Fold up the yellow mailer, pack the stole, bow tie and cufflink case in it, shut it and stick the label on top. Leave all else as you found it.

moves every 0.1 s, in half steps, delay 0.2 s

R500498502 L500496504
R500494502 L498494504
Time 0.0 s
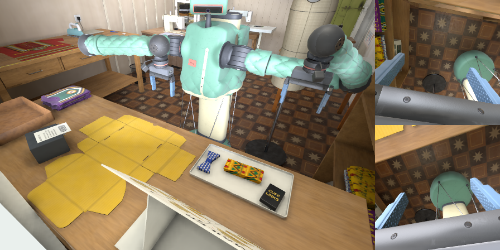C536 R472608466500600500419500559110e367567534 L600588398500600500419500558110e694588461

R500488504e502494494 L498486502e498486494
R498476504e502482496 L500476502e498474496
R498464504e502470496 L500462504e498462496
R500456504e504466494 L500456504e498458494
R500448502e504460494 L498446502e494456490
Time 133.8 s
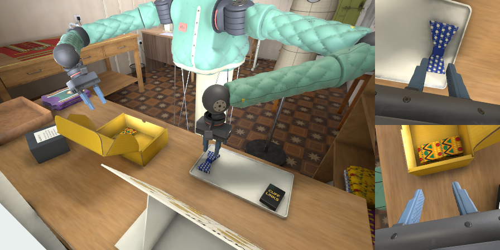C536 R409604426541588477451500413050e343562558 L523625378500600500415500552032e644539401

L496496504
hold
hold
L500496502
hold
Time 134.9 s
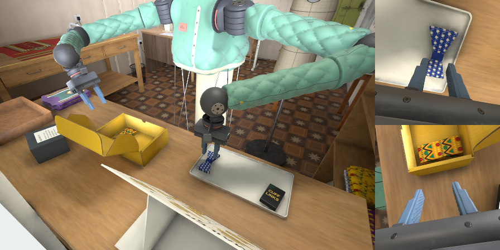C536 R409604426541588477451500413050e343562558 L522626376501600500413500549032e642540400

L500528502
L500518502
L500504502
hold
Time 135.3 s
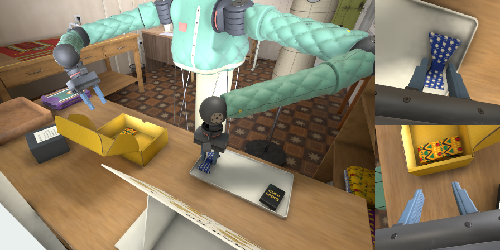C536 R409604426541588477451500413050e343562558 L521633375500600500412500548032e641542399

hold
L500496502500500500467
hold
hold
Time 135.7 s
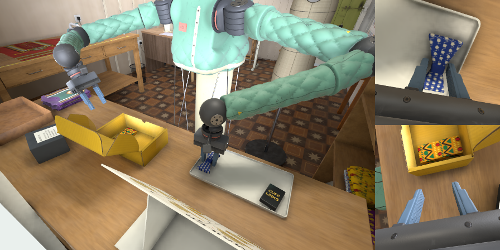C536 R409604426541588477451500413050e343562558 L521634375500600500412500548032e640542399

hold
L500496504
hold
hold
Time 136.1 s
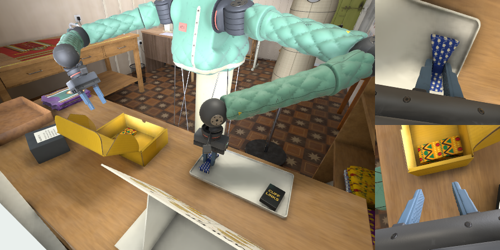C536 R409604426541588477451500413050e343562558 L521634375500600500412500548018e640542399

hold
L500476502
L498456502
L494440504
L488438507e488488491
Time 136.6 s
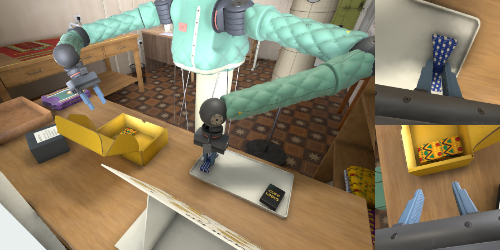C536 R409604426541588477451500413050e343562558 L521633375500600500412500548016e641542399

L474438511e477490483
L457442514e463496474
L429444521
L405446528
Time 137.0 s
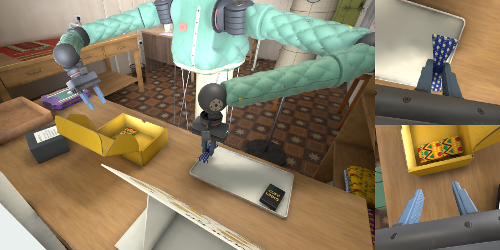C536 R409604426541588477451500413050e343562558 L519621376500600500412500548016e641539399

L387452535498502500500
L382462537e381508441
L384474539500502500500
L390484541
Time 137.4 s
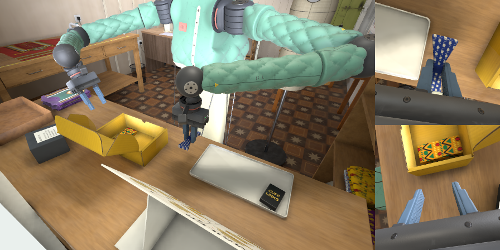C536 R409604426541588477451500413050e343562558 L501610381500600500412500548016e626540390

L390494545
L382500547
L380504549e365520470
L388508547e371516478
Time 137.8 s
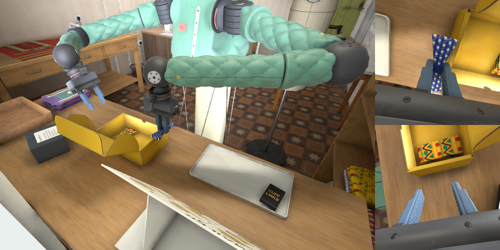C536 R409604426541588477451500413050e343562558 L477607389501600500413501549016e602543381

L400510545e381518485
L424514535e406520492
L453520522
L477536513
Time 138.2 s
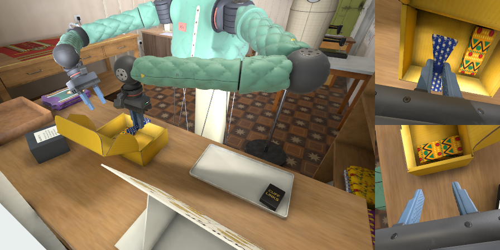C536 R409604426541588477451500413050e343562558 L453610398501600500413501549016e577546376

L492562506
L496580504
L498576504
L500560502e484528505
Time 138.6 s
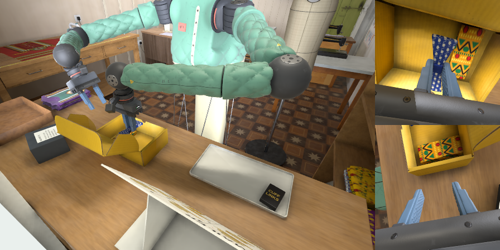C536 R409604426541588477451500413050e343562558 L446618401501600500413501549016e569550376

L500540502
L500528502
L500516504
L502506502500500500513
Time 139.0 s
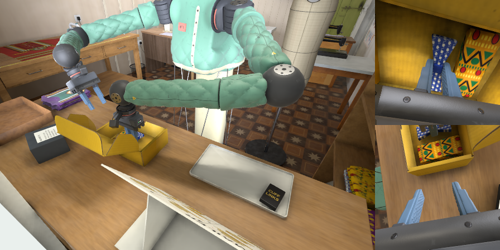C536 R409604426541588477451500413050e343562558 L446632401500600500413500549016e568556377

hold
hold
hold
hold
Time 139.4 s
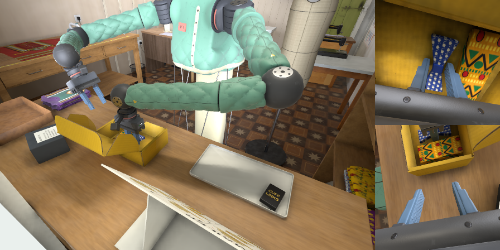C536 R409604426541588477451500413050e343562558 L446634402500600500413500549029e568558377

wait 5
L502464502
L502430502
L500408502e496462492
L504410502500500500507
L516428497
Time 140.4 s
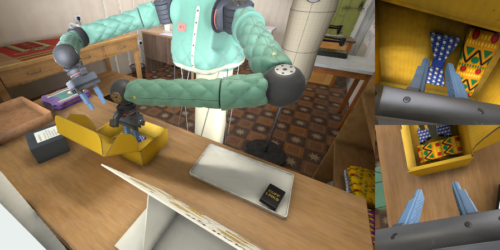C536 R409604426541588477451500413050e343562558 L446628402500600500413500549029e569555377

L536448490500502500516
L571462477
L606470463500504500508e601482512
L628474454e623476519
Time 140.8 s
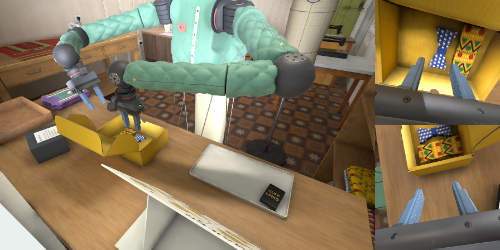C536 R409604426542588477451500413050e343562558 L449613400500600500413500550045e573548376

L630480452500504500507e621480527
L630488446500506498500e622484533
L622492445500506498500e612488537
L616496443500504498500e604488539
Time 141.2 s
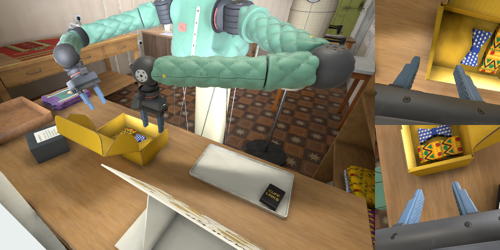C536 R409604426541588477451500413050e343562558 L474608391500600500414500552060e600543380

L615498441500506500500e598486544
L619498439500506500500
L625500434500506498500
L625502434500506498500
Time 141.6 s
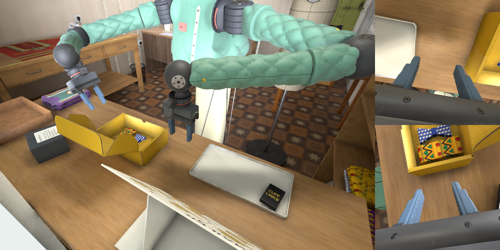C536 R409604426541588477451500413050e343562558 L499607378500600500417500556060e624539389

L623502434498508500500
L625502434498508500500
L621506437500506500500
L613506441500506498500
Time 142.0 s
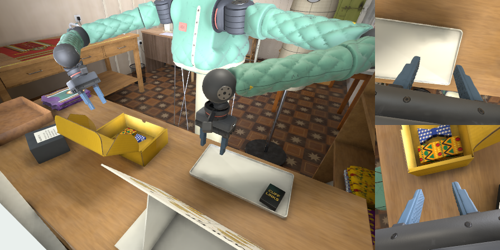C536 R409604426541588477451500413050e343562558 L525608364500600500420500560060e645536402

L608506443500506498500
L596508450498506500500
L584508454498504500500
L570510465
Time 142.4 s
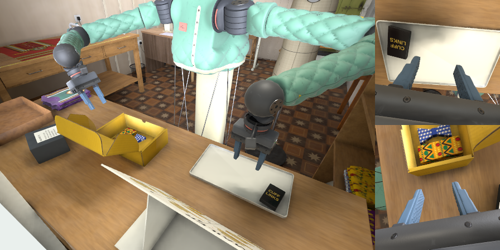C536 R409604426541588477451500413050e343562558 L549610350500600500423500564060e658533413

L555514472500502498500
L541526480
L529540487
L522548491
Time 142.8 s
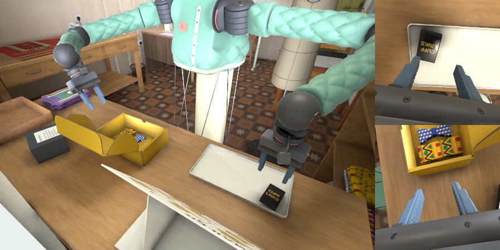C536 R409604426541588477451500413050e343562558 L565613342500600500424500565060e663531418

L516546493
L508528498
hold
hold
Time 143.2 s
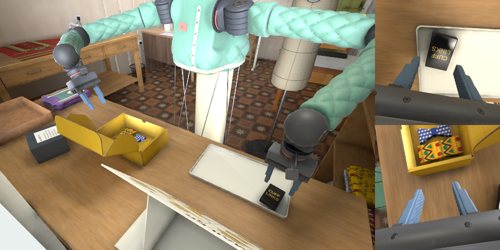C536 R409604426541588477451500413050e343562558 L570623339501600500424500565060e663532418

L500494504
hold
hold
L492504498500502502500
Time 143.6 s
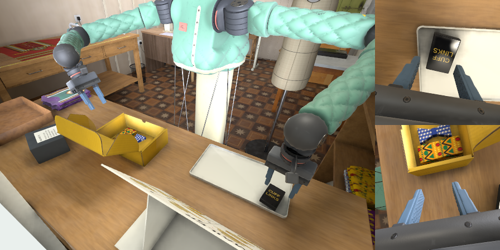C536 R409604426541588477451500413050e343562558 L570624339501600500424500565060e663532418

L484512497
L484520499
L490524500
L496528502
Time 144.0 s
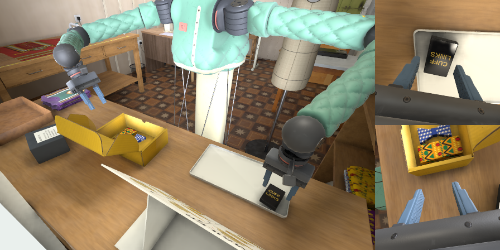C536 R409604426541588477451500413050e343562558 L568627338500600500425500566060e661532416

L500530502
L500520502
L500508502
hold
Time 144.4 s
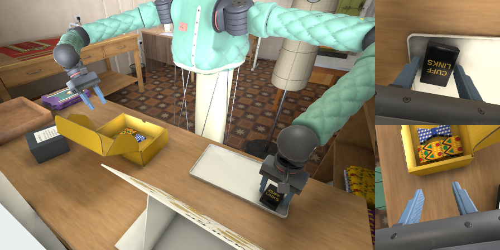C536 R409604426541588477451500413050e343562558 L567633338500600500425500566060e660534414

hold
L500496504498500500486
hold
L500496502
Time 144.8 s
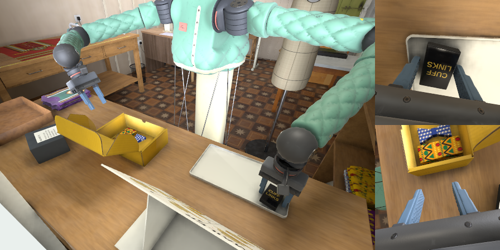C536 R409604426541588477451500413050e343562558 L567634338500600500425500566060e659534414

hold
hold
hold
L496472506
L490448508
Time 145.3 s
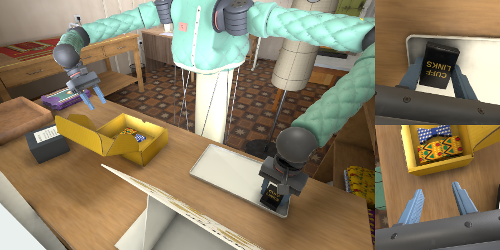C536 R409604426541588477451500413050e343562558 L567634338500600499425500566049e659534414

L484436511
L479438515
L467446521
L457460526
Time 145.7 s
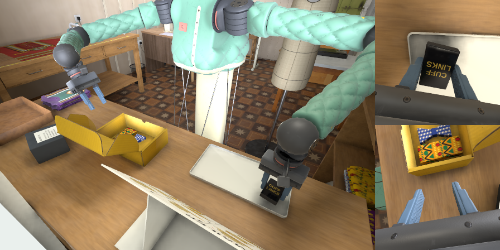C536 R409604426541588477451500413050e343562558 L566627339500600499425500566049e661533415

L442468537502498500500
L426468545500494500500
Re504506490 L410470556500494500500e458510460
L397470561500494500500
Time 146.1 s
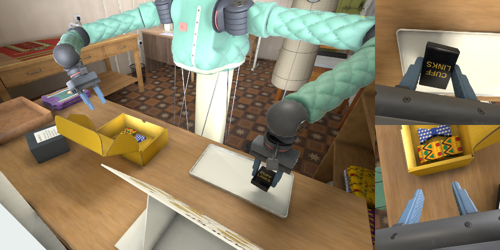C536 R409604426541588477451500413050e343562558 L557618344500600500425500566049e659533414

L379468571500492500500
L375472574500490500500
L381480573500490500500
L377480574500492502500e409516436
